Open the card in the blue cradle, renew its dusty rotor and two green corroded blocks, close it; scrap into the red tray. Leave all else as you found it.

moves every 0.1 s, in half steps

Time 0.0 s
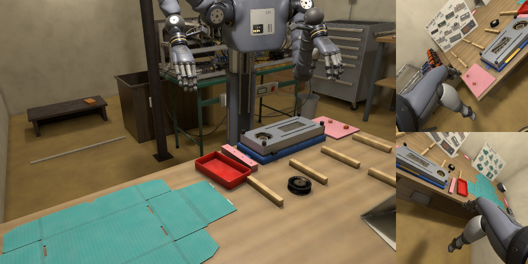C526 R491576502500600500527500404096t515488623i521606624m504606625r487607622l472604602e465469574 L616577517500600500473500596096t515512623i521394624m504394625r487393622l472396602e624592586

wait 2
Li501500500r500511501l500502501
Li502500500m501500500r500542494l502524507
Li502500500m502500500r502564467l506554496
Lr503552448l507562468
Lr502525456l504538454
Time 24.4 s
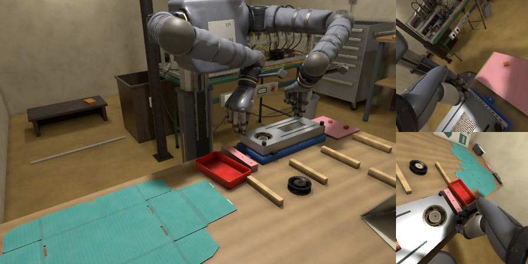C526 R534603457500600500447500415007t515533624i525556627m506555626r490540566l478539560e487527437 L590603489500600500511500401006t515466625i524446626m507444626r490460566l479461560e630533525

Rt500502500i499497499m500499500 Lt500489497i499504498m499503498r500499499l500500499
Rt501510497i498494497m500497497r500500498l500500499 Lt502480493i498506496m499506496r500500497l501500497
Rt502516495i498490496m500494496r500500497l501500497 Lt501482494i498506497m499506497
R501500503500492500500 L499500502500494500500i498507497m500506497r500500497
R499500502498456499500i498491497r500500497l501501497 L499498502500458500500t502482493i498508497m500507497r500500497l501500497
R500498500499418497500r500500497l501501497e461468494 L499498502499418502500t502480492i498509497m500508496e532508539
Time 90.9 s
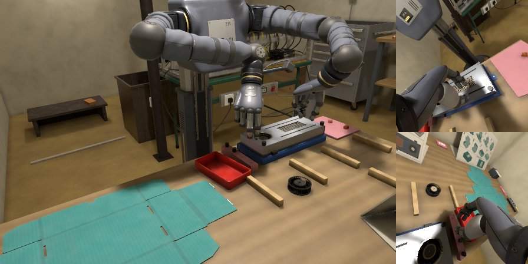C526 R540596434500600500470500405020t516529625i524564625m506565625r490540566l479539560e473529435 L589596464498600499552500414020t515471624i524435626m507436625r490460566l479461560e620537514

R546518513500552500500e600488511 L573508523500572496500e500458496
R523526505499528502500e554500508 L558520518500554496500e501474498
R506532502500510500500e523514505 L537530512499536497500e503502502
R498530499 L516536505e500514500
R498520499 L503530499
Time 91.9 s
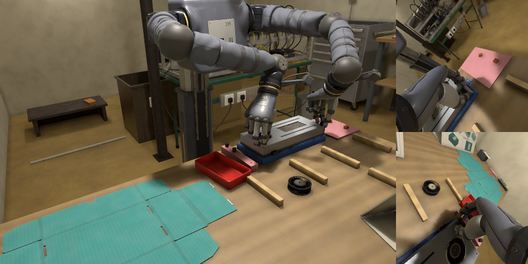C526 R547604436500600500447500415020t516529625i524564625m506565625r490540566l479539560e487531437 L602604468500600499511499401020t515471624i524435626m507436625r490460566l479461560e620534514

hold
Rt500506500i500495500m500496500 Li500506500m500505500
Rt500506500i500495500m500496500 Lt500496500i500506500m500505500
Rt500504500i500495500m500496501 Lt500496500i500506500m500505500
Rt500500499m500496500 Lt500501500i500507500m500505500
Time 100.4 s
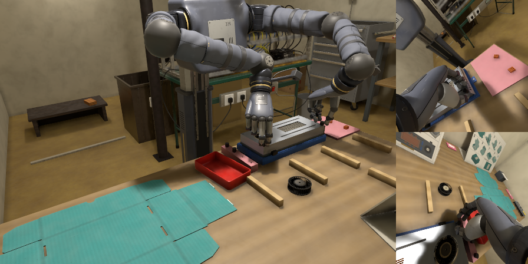C526 R547602435501600500482500402020t515529624i524564625m506564625r490540566l478539560e479528435 L602602468499600499546500411020t515471624i524435625m506436625r490460566l479461560e623534517

R500506504501572503500e552522507 L500506500501572498500
R501508503499544502500 L502508501501544498500
R502504501499520502500 L502506501501520498500
L500502500
L500500500498500499500
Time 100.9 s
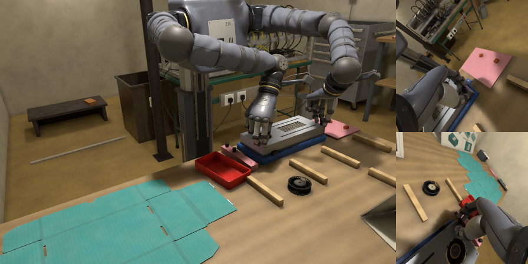C526 R547603436500600500447500415020t515529624i524564625m506564625r490540566l478539560e487532437 L602604468500600501510501401020t515471624i524435625m506436625r490460566l479461560e619534514

hold
hold
Rt500505500i500495500m500496500 Lt500495500i500505500m501504500
hold
Rt500505500 Lt500495500i500505500m500504500
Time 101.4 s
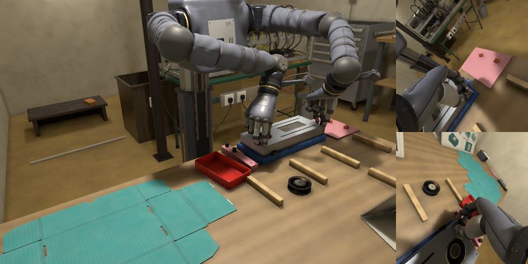C526 R547604436500600500447500415012t515533624i524560625m506561625r490540566l478539560e487532437 L602604468500600500510500401013t515467624i524440625m507439625r490460566l479461560e620534514

Rt500505500i499495500m500496500 Lt500495500i500505500m500504500
Rt500504500i500495500m500496500 Lt500501500i500505500m500504500
Rt500499500i500495500 Lt500501500i500505500m500504501
Rt500499500i500500499m500496501 Li500506500m500504501
Rm500496500 Li499501500m500505500
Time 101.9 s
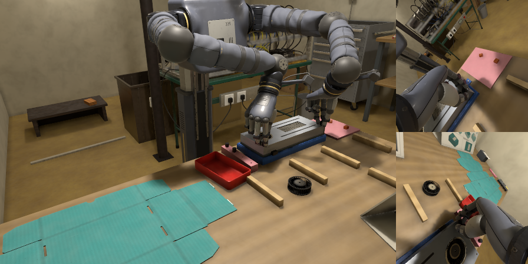C526 R547603436500600500447500415008t515534625i525556626m506556625r490540566l478539560e487532437 L602604468500600500510500401008t515467625i525445626m506444626r490460566l479461560e620534514

Rm500495500 Lt500498499i499502499
Rt500503499i499499500m500499499 Lt500494498i499503498m500502498l500500499
Rt501508498i499496500m500498499r500500499l501500499 Lt501489497i499506498m499504497r500500497l501500497
Rt501509497i499495499m500498498r500500497l501500497
R499500502501488498500t501509497m500496498 L498500499500488500500r500500497e500496500
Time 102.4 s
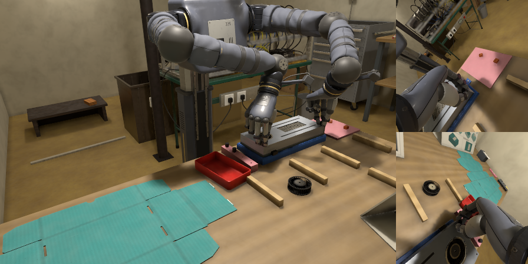C526 R547604436500600500448500415004t515536624i524556626m506554625r490540564l479539558e487532437 L602604468500600500511500401004t515465624i524446626m506446625r490460563l479461557e620534514

R500500500501448498500r500500497 L500500500500448500500r500500497l501499497
R498500499500414500500i499495498r500500497l501500498 L500498500500414500500i498506498
R500500500500400500500l501500498e423468494 L499500502500400500500r500500497e541508540
R500500500500398500500t500510497i499495498r500500497l500500498 L499500502499396502500r500500497l500500498
R499500502501396498500t500511497i499494498m500496498r500500497l500500498e409472502 L500498500499396502500t502490497i498506497m500504498l500500498
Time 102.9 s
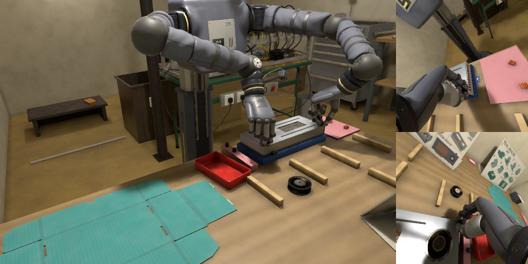C526 R547604436499600500527500404004t515536624i524556625m506553625r490540561l479539555e471526435 L602604468500600500581500441004t515465624i524446626m506446625r490460559l479460554e628536522

R501500503501396498500t500512497l500500498 L500500500500398500500i498507497r500499497l500500498
R501500503501398498500i498493498r500501497l500501498e421478512 L500500500500398500500t502489496l500499498e553494581
R501500503501402498500l500501498 L500498500499402502500t502489497
R501500503501412498500e467464510 L500498500499414502500r499499499
R502502504501424498500r500501499l500501499 L500498500499426502500t502488496i498508497m500504498l500499499
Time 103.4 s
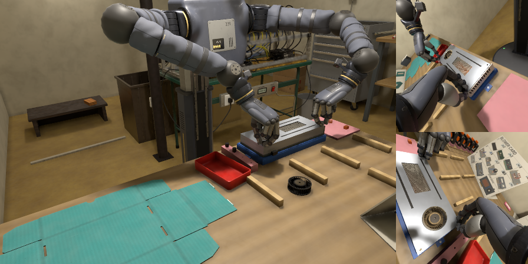C526 R546604435499600500592501460003t515537624i524557626m506554625r490541557l478541552e454518437 L602604468500600501597500525003t515465624i524446625m506446624r490459557l479459551e641535542

R501502506501434498500 L500498500498434499500r500499499e521480549
R501500506500448500500e535444505 L500498500498448499500r500498499
R501500503500460500500r499501499l500501499e524472503 L499498502499460502500e509480523
R501500503500466500500 L499498502499464502500
R502500504500466500500e478550493 L500498500500466500500
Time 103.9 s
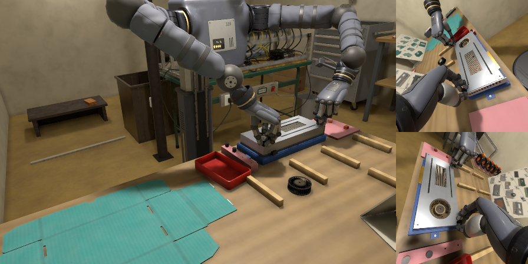C526 R547604435500600499600500502004t514536624i523556626m506554625r490542556l478542551e457510438 L602604468500600500577500564003t514465624i524447625m506446625r490457556l478458551e645530551

R501500503500464500500 L500498500500466500500t502489497m500504499
R501500503502462501500e477568495 L500498500500464500500t502492498i498506498m500503499e499458502
R501500503502458501500 L500500500500458500500
R500498504501454498500t502512496r500501500 L500500500501454498500
R500498504501452498500 L501500503500454500500e495464497
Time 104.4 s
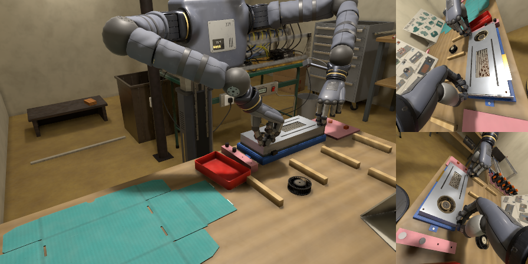C526 R547604435500600500592500539004t514536624i523556626m506554625r490542556l478542551e453526437 L602604468501600500548499588004t514465624i524446626m506446625r490457556l478458551e644518552

R500498504500450500500 L499500502500454500500e504500509
R501498506500446500500 L501500503502446501500e509534515
R501498506500440500500 L501500503500438500500t503490497
R500498504500436500500e551514494 L499500502500434500500t503489496i498507497m500504498
R500500504499422502500 L499500502500422500500t503488496i498508497m500505498
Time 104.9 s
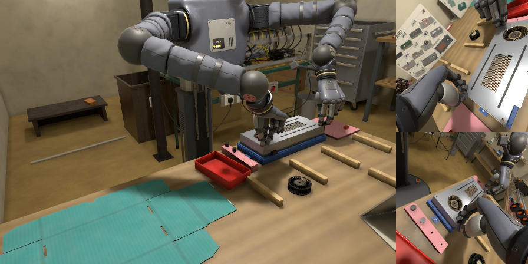C526 R547604435500600500558500581004t514536624i523556625m506554625r490543556l478542551e462532435 L602604468500600501496499600003t514465624i524446626m506446625r490457556l478458551e645524553

R500500504499406502500 L500500500500406500500
R498500503500398500500e596508502 L500500500500398500500e479530437
R499500502500396500500 L500498500501396498500
R499498502499396502500e594498512 L499498502501394498500i498508497e458524414
R499500502499396502500 L499500502501394498500
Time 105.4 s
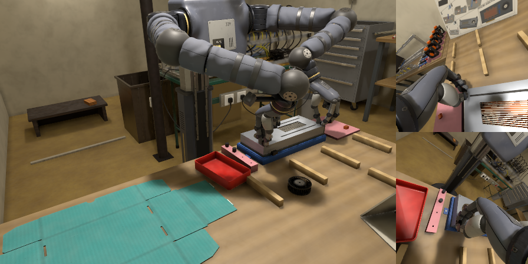C526 R547604436501600500468500595004t515535625i523555625m506553625r490543556l478542551e485534436 L602604468499600499417500555003t514465624i524447626m506446625r490457556l478458551e639532538

R499500502497396501500e572488517 L499498502501396498500e449530423
R499498502497398501500 L499498502503396499500e450512430
R499498502498426503500t502513496m500497499 L499498502503426499500e461498449
R499500502498466503500 L499498502503468499500t504487496
hold
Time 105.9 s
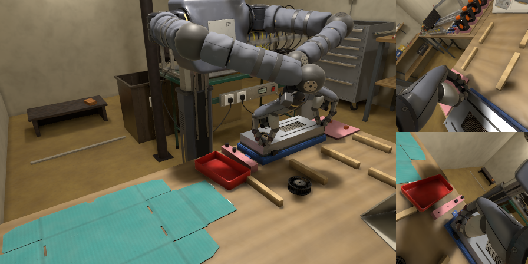C526 R547604436501600501419500558004t516535625i523556625m506553625r490543556l478542551e498531440 L602604468500600500400500496003t514465624i524447626m506446625r490457556l478458551e629535524

Lt504488497
Lt503491498i498507497m500502499
hold
hold
Lm500503499
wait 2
R498498499t500509497i499496498m500499499 L499498502t502494498i499505498m500502499
R498496499499504502500t500502500i500499500m500499500 L499496502500502500500t500498500i500501500m500501500
R498494499497518501500t500499500i500501500m500501500 L497494501500516500500t500501500i500499500m500499500
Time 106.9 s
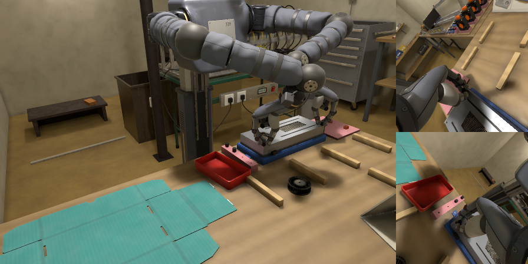C526 R547604436500600501419500559005t516535625i523556625m506553625r490543556l478542551e498531440 L602604468500600501400500497004t515465624i525446626m506445626r490457556l478458551e629535524

R497492501497534501500t500497500i500502500m500502500 L499492502498534499500t500503500i500498500m500497500
R497492501500564500500t500497500i500503500m500503500 L499492502498564499500t500504499i500497499m500496499e528474534
R498496499500590500500t500495500i500505500m500507500r500500501l500500501 L499496502500590500500t500505500i499494500m500493500r500501501l500500501e540466553
R498500499500604500500t500495500i500506500m500509500r500500503l500498503 L500498500502602501500i500490500m500492500r500502504l500501503
R500500500500606500500t500498500r500499504l501497504e417500485 L500500500502606501500t500502500i499493500m500495500r500501503l501503504e546474584
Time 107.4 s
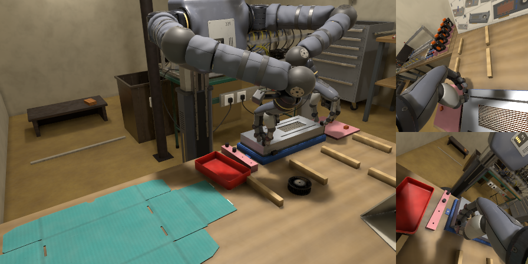C526 R547602436500600500471500596017t515529625i523562626m506560625r490543557l478542552e487533437 L602602468500600501418500558017t515471624i524439626m506438626r490458557l478459552e637529535

R500500500500606500500r500498507l501499503 L499500502499606502500r500501506l501502505
R500498500500604500500l501498503 L499500502499604502500l500501503e536476582
R499500502500602500500r500500503l501498503 L501500503499602502500r500500502l500500502
R500500500498598499500r500500502e411482503 L499500502499598502500r500500502l500500502e510458540
R500500500499578497500t500500499r500500502l501500502 L501500498499578502500r500500502
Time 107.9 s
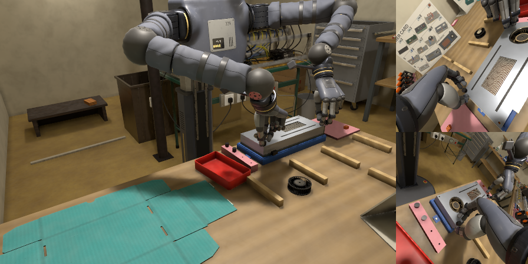C526 R547603436499600500562501578020t515529625i523564626m506564625r490541564l479538557e463531435 L601603468500600501502499600020t515471624i524435625m506436625r490459563l478461557e645521552

R498498499501556498500 L504498498499554502500e492454495
R500500500500544500500 L503500499500542500500r500500502l501500502
R499502502500540500500l500501501 L503500499500540500500e491476487
R499500502500540500500 L503500499500542500500r500501501e501510498
R499500502500544500500 L501500498500544500500r500501501e511546512
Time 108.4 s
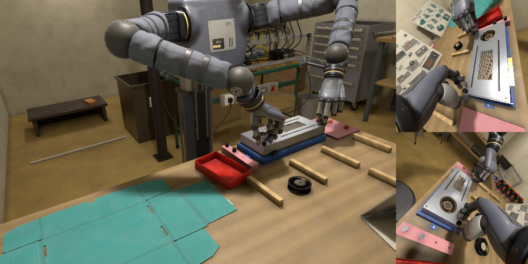C526 R547603436500600500588500547020t515529624i523564626m506564625r490541566l479539559e454527436 L602602468500600500541499591020t515471624i524435625m506436625r490459565l479461559e643514551

R500500500498546499500l500500501e492460505 L500500500500546500500
R500500500499546502500 L501500503500548500500
R500500500499548502500 L499500502500550500500
R500500500500548500500e514448504 L499498502499548502500
R499500502501544498500e508474503 L500500500499546502500
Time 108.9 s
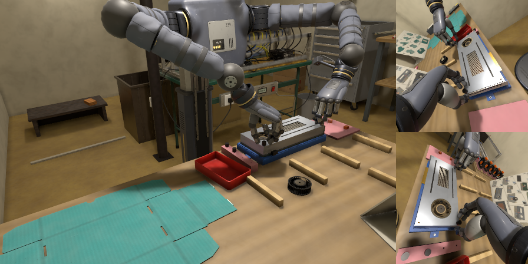C526 R547603436499600499600501501020t515529624i523564626m506564625r490541566l479539560e454514438 L602602468500600500578500562020t515471624i524435625m506436625r490460566l479461560e645528551

R501500503502542501500e491510499 L500500500500544500500
R500500500502544501500e482540498 L498502499500542500500
R499500497500544500500e475552498 L498500499500542500500
R498500499498552499500e479566499 L500500500501552498500
R500500500499576502500e502570494 L500500500499576497500
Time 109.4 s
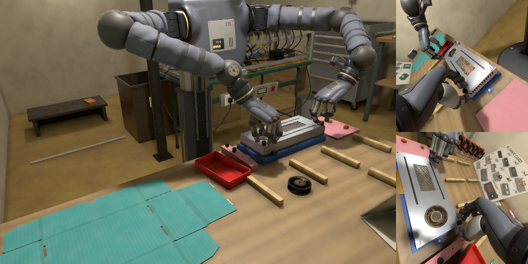C526 R547603436499600500592501460020t515529624i523564626m506564625r490541566l479539560e450524437 L602602468500600500597500524020t515471624i524435625m506436625r490460566l479461560e642532544

R499500497499598502500 L500502500500596500500
R502500497498606499500e565530487 L500500500500604500500
R504500498498606499500 L500500500500606500500
R502500501499606502500 L501500498501606498500e439494424
R501500503501606503500e605514498 L500500500501606498500
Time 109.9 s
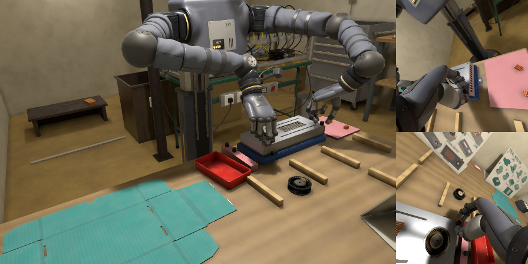C526 R547602435501600501530500404020t515529624i523564626m506564625r490541566l479539560e466534435 L602602468499600499582500443020t515471624i524435625m506436625r490460566l479461560e629535523

R499500502501606503500 L500498500499606497500
R499502502501596503500e587506508 L500502500499596497500
R501506503501570503500e562488506 L501506498499570497500
R502506501499540502500e543488506 L503508499501540498500
R500504500499518502500 L502504501501518498500
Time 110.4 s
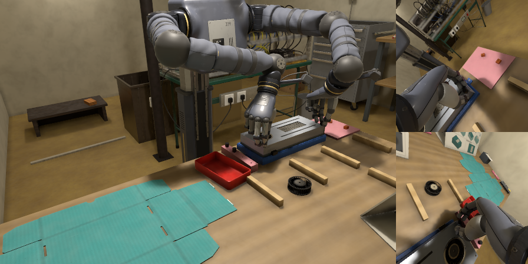C526 R547603436500600500449500414020t515529624i523564626m506564625r490541566l479539560e485535436 L602603468499600500513500401020t515471624i524435625m506436625r490460566l479461560e620533514

hold
R499500502
hold
hold
hold
L500502500
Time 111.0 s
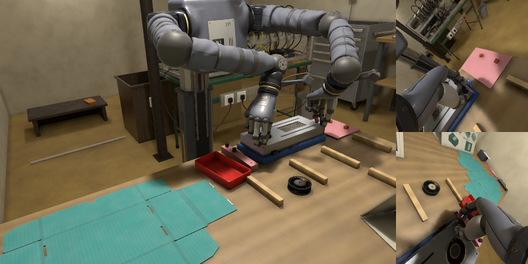C526 R547604436500600500447500415020t515529624i523564626m506564625r490541566l479539560e486535437 L602604468500600500510500401020t515471624i524435625m506436625r490460566l479461560e620533514

R500500500
hold
hold
Rt500504500i500494500m500495500 Lt500496500i500505500m500505500
hold
Ri500494500m500495500 Lt500496500i500505500m500505500
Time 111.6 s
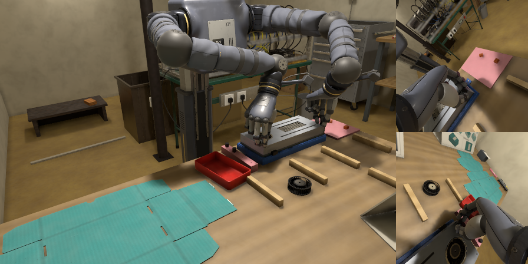C526 R547604436500600500447500415012t515532624i524559626m506560625r490541566l479539560e486535437 L602604468500600500511500401013t515468624i524440625m506440625r490460566l479461560e619534514

Rt500503500i500494500m500495500 Lt500496500i500505500m500505500
Rt500503500i500494500m500495500 Lt500496500i500505500m500505500
Rt499503500i500499499m500495500 Lt500501500i500505500m500505500
Rt499499500m500495500 Li500506500m500505500
Rt500502500i499495499m500499500 Lt501497499i500502499m500501499
